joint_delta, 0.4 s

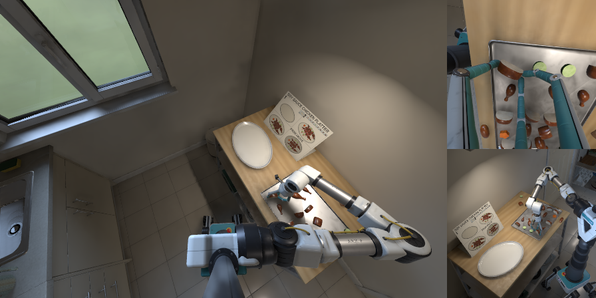R joints 52 98 -69 133 -99 73 -56, 263 -361 38, 0 0 -100, 6 -100 0, 39, tips 0 -61 201, 7 4 199, -7 3 199. Torso joints 378. Base. Camera 60 -14 1036, 49 -1 -87, -4 -100 -1

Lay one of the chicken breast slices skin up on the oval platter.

R510510517506522517494485t500507500i497494498m502496499 B500500500
